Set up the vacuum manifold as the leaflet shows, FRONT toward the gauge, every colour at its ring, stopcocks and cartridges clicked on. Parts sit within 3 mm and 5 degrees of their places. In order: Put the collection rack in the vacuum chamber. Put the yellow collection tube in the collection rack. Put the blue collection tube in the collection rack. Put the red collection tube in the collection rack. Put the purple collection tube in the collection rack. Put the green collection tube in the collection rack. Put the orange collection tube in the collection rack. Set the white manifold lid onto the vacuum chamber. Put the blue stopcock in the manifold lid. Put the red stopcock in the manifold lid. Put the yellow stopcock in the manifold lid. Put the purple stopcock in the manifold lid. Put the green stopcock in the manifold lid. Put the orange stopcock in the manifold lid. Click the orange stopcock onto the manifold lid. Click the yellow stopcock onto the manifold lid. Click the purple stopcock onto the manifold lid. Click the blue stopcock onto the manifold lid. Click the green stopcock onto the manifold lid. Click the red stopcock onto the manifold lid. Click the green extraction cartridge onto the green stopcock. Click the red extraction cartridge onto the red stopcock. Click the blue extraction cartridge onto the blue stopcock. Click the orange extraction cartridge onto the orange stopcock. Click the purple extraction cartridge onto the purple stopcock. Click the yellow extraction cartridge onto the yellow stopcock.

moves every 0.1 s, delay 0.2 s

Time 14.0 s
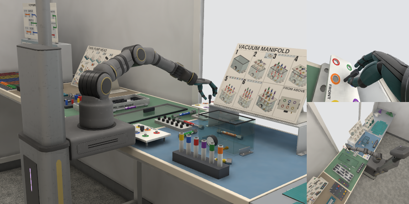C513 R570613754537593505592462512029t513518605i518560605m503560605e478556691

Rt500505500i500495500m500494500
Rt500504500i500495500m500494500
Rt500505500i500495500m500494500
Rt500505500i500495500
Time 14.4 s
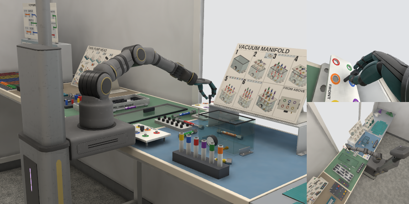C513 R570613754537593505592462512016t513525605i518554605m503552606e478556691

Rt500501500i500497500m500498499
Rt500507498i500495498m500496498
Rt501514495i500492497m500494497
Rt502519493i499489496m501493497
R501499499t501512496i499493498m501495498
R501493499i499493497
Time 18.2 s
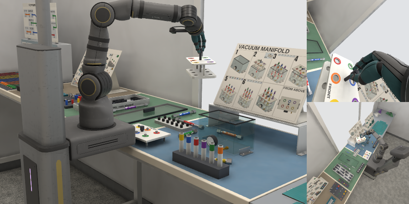C513 R544547675515594529534467588009t513528604i518549605m503549605e453511638

R482505431499473501500
R484516438499476502500
R486530446499479502500
R489545457499483501500
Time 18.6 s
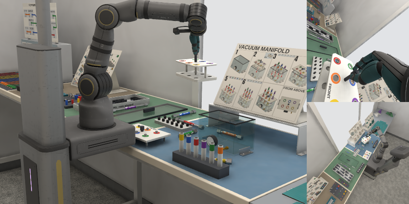C513 R537548652505595531505469595009t513528604i518549605m503549605e461513631

R491555468499488501500
R494560479499492501500e513508484
R497555488499495501500
R498543494
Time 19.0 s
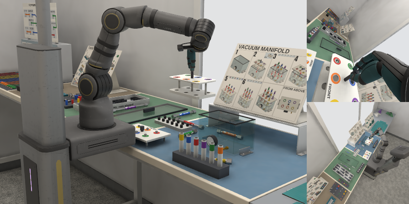C513 R533565640500595531490469595009t513528604i518549605m503549605e466516626

R499528498
R500514500
hold
hold
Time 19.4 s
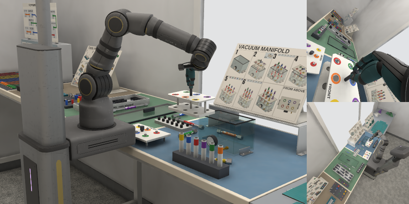C513 R533577638498595530488470595009t513528604i518549605m503549605e469518623

hold
hold
hold
R500499501
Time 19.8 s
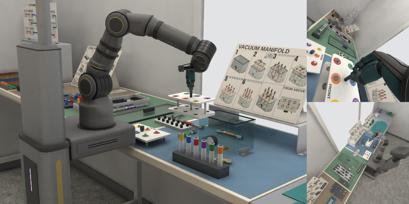C513 R533578638498595530488470595009t513528604i518549605m503549605e469518623

hold
hold
B499497500
B494487500
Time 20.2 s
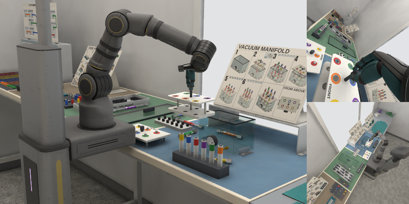C513 R533578638498595530488470595009t513528604i518549605m503549605e469518623

B488472500
B483460500
R501500496501500500500 B480454500
B481456500
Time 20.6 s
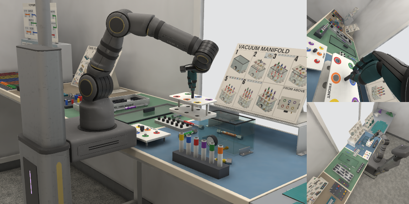C513 R535578628498595530488470595009t513528604i518549605m503549605e472518612

B485465500
B491479500
R500499504
hold
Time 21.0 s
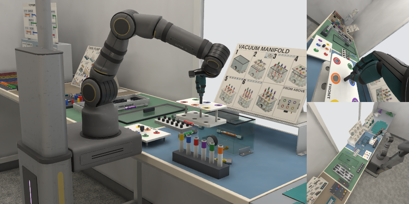C513 R540578611498595531488469594009t513528604i518549605m503549605e475518596

hold
hold
hold
hold
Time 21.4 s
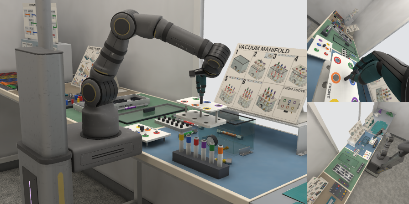C513 R539578612499595531488470594009t513528604i518549605m503549605e476518596

hold
R494499495
R487499490499500501500
R478499482499500502500
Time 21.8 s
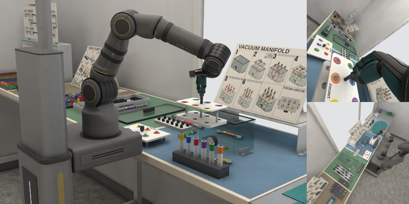C513 R539578611499595531488469594009t512528604i518549605m503549605e475518596

R473499479499500503500
R474499480499500503500
R480499485
R489499491
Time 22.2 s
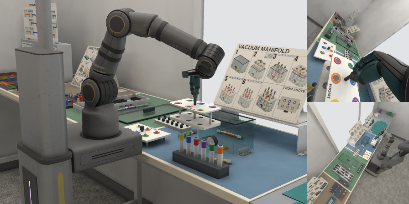C513 R531578605496595530489470595009t512528604i518549605m503549605e471516597

hold
R499500499
hold
hold
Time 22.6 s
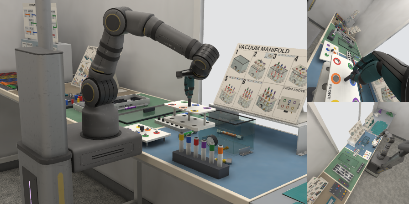C513 R528578603495596529489470595009t512528604i518549605m503549605e470515597

hold
R501499501499501501500
hold
hold
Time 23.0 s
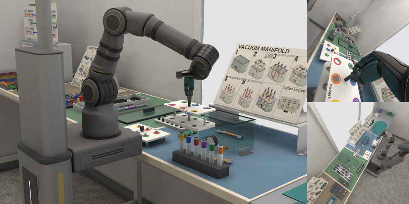C513 R528578603495596529489471595009t512528604i518549605m503549605e470515597

R500499500499500500500
hold
hold
hold
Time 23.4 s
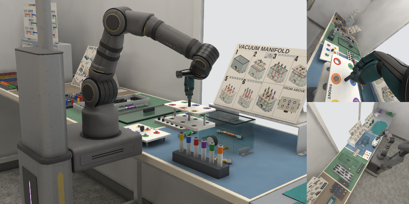C513 R527578603495596528490472595009t512528604i518549605m503549605e469515597

R502490502
R505480504
R515473512
R527473521
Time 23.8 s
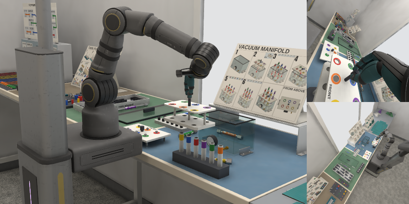C513 R528575603495596528490472595009t512528604i518549605m503549605e469515598

R541481533t500517493m501495498
R551489543
R556495552
R557499556
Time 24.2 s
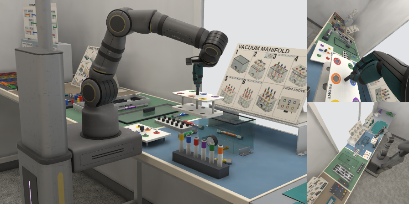C513 R540568612494596527490472595009t512528604i518549605m503550605e475517597

R555503558
R552507557501501498500
R542516548
R531525537
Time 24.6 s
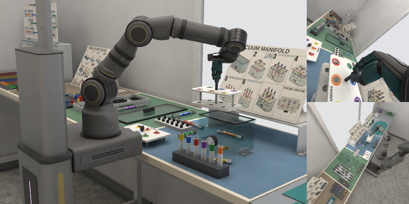C513 R559569631494596528489472595009t511528604i518549605m503550606e490526599

R518528522
R508524511t503516494i499491496m501493497
R503515503
R500507500
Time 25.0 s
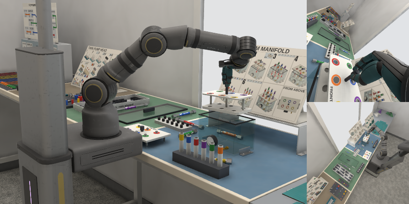C513 R568578640495596528490472595009t511528604i517549605m503550606e498533601

hold
R500500500
hold
hold
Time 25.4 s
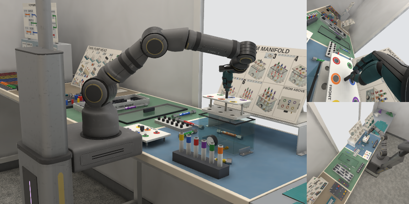C513 R568580640496596528490472595009t512528604i517549605m504550605e498533601

R500501500501502498500
R499503499501504497500
R499506499501504497500
R499508499501503498500
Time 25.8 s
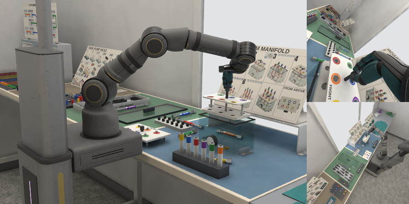C513 R568580640498596529491471595009t512528604i517549605m504550605e497532601

R500509499
R500509500
hold
hold
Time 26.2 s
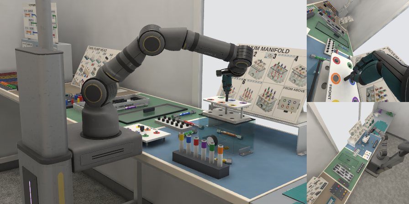C513 R568583640501595530493470595009t512528604i517549605m504550605e496531600

R500500500
hold
hold
R500506500500500499500
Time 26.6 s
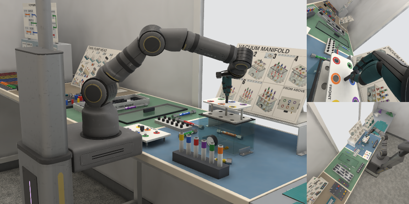C513 R568584640501595530493470595009t512528604i517549605m504550605e496531600

R500514500
R500525500499500499500
R500533500
R500540500
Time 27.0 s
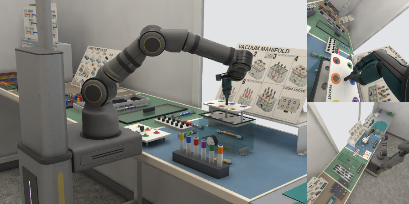C513 R568588640501596530493471595009t512528604i517549605m504550605e497532599

R500542500500500499500
R499540500
R499535500
R500526500
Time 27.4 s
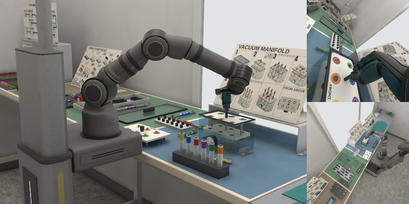C513 R568603640502596529492471595009t512528604i517549605m504550605e500536598

R500518500t503517494
R500511500
R500508500
R500505500
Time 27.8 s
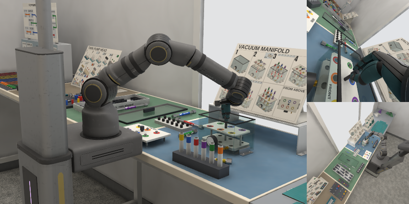C513 R568611640502596529492471595009t513528604i517549605m504550605e502539597

hold
hold
R500498500
R500496500
R500497500500498500500
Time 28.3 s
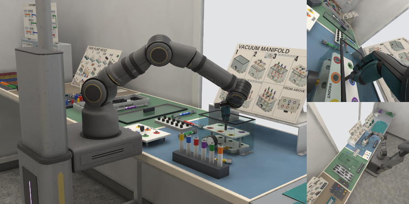C513 R568612640502596529492471595009t513528604i517549605m504550605e502539597

R501498500500497500500
R501501500
R500502500
R500502500
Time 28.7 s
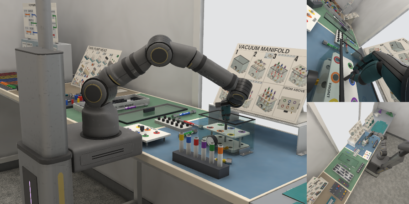C513 R568611640502596529490471595009t513528604i517549605m504549605e503540598

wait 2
R500501500t501513496i500493498m500495498
Rt500504499i500498500m500498500
Rt500499500i500501500m500501500
Rt500499500m500501500
Rt500498500i500502500m500502500
Rt500498500i500502500m500502500
